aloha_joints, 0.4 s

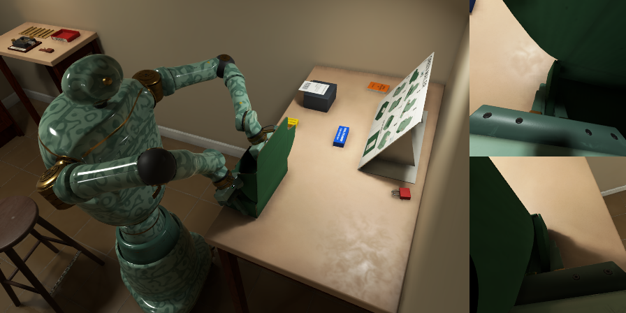R joints 119 -6 -132 101 -127 70 -73, 497 2 22, 51 -11 -85, -20 -98 0, 9. L joints 89 54 -98 114 67 -68 79, 549 226 24, 53 -11 -84, -21 -98 -1, 10. Torso joints 293. Base. Camera 810 -661 983, -31 65 -69, 94 33 -12
[1.552, 0.950, -1.712, 1.981, 1.176, -1.191, 1.377, 0.09, 2.085, -0.104, -2.296, 1.764, -2.223, 1.214, -1.275, 0.08, 0.293, 0.000, 0.000, 0.000]

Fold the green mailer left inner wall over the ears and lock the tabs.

[1.516, 0.934, -1.719, 1.961, 1.113, -1.159, 1.393, 0.08, 2.085, -0.122, -2.312, 1.771, -2.271, 1.216, -1.241, 0.00, 0.292, 0.000, 0.000, 0.000]
